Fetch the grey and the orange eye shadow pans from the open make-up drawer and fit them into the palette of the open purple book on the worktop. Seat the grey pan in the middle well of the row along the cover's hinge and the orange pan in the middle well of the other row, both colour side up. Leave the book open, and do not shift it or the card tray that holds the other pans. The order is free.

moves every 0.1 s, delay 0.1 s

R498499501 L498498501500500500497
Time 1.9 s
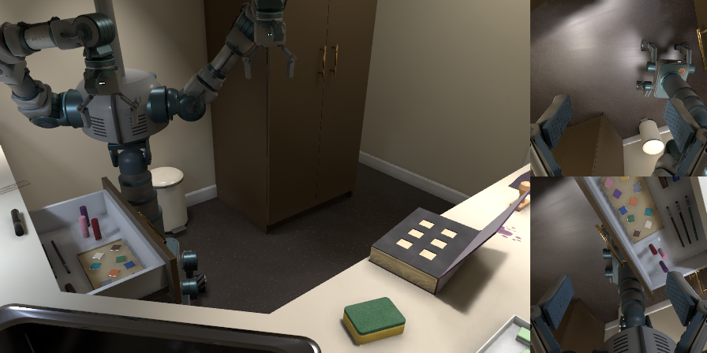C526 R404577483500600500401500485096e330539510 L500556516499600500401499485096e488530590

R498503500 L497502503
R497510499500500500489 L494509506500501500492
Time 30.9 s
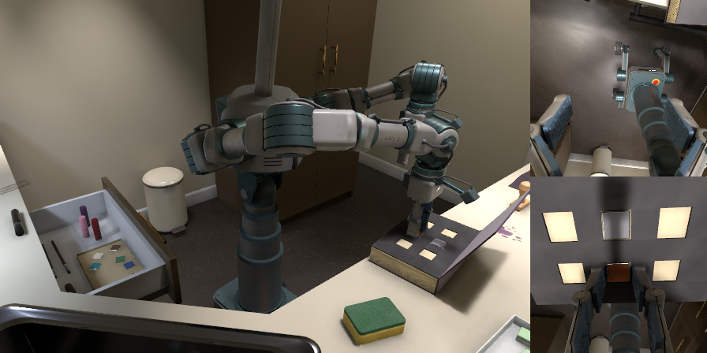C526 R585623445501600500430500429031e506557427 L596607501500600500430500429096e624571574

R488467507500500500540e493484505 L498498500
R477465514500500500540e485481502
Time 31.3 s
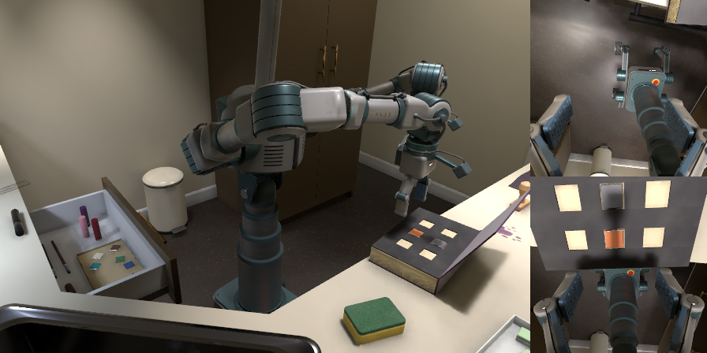C526 R576609451501600499430500429096e499548428 L596607501500600500430500429096e624571574

R460474525e475482499
R463478523e478485500
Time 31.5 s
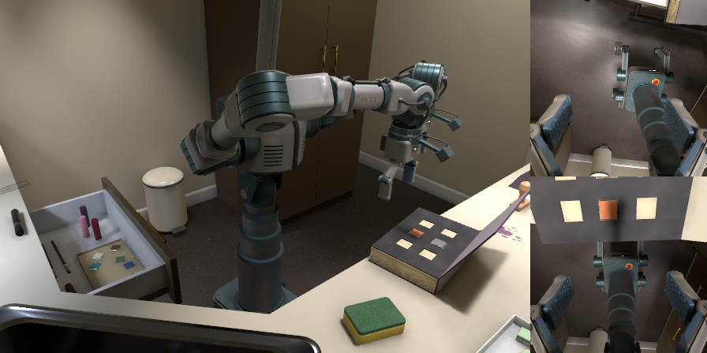C526 R568603457501600499430500429096e492543428 L596607501500600500430500429096e624571574

R469483519501500501500e482489500
R477487514
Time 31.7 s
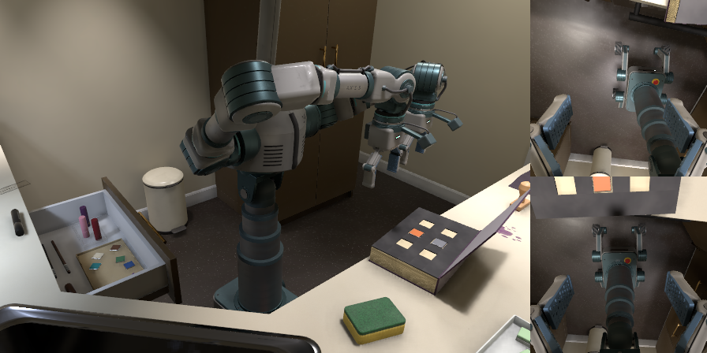C526 R562600460501600499430500429096e490542428 L596607501500600500430500429096e624571574

R484492509
R492495505
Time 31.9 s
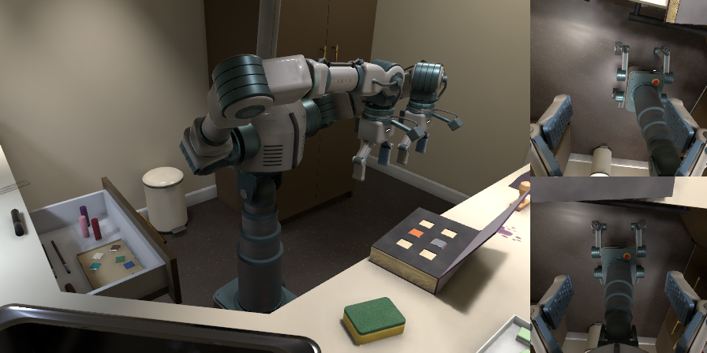C526 R558598463501600500430500429096e486539428 L596607501500600500430500429096e624571574

hold
hold
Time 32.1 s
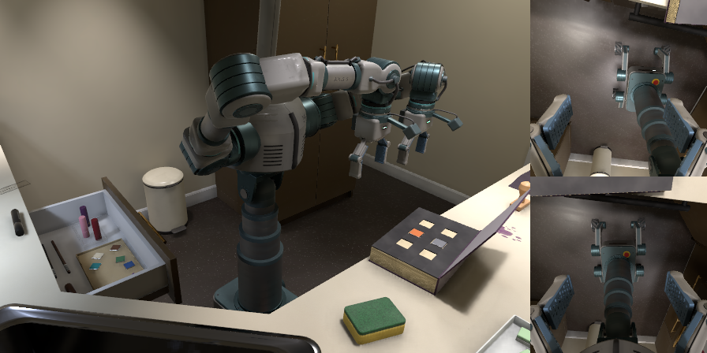C526 R557597464501600500430500429096e485539428 L596607501500600500430500429096e624571574

hold
hold
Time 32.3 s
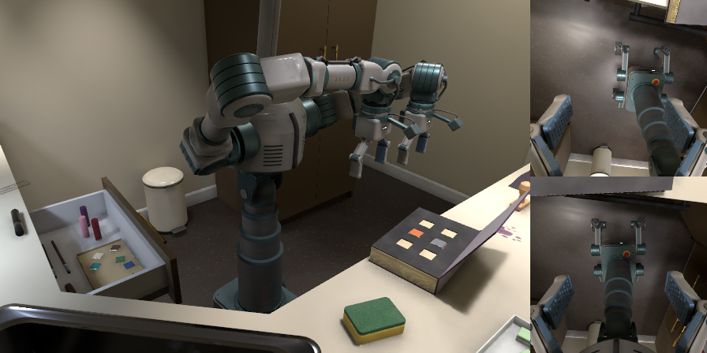C526 R557597464500600500430500429096e485539428 L596607501500600500430500429096e624571574

R498499500
hold
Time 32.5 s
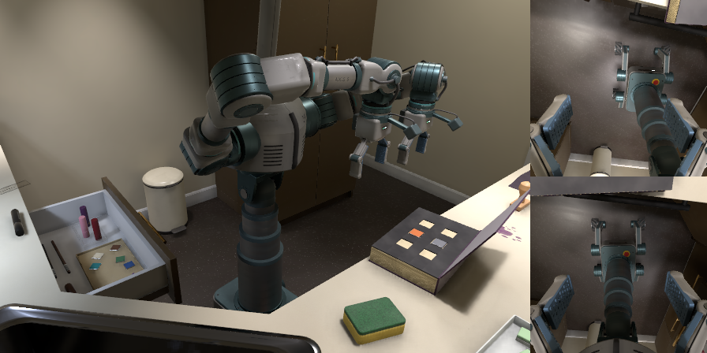C526 R557597464500600500430500429096e485539428 L596607501500600500430500429096e624571574

hold
hold
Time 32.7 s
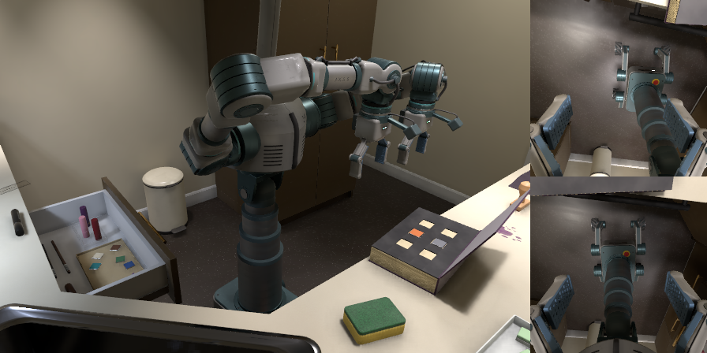C526 R557597464500600500430500429096e485539428 L596607501500600500430500429096e624571574

hold
hold
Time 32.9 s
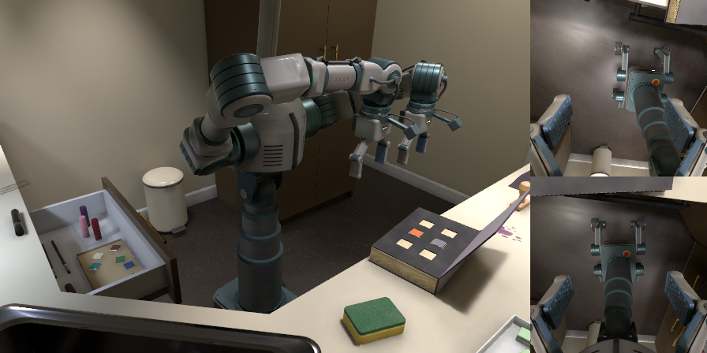C526 R557597464500600500430500429096e485539428 L596607501500600500430500429096e624571574

done
